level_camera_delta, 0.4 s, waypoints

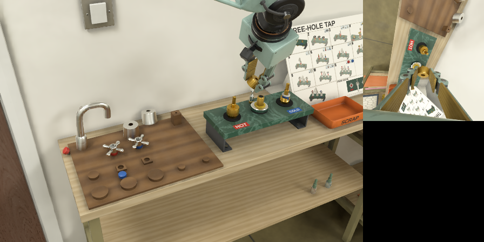R 219 511 946, 4 85 52, -56 -41 72, 38. Camera 720, 0 57 82, 100 -1 0

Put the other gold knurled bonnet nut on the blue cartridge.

R585506550501475451488
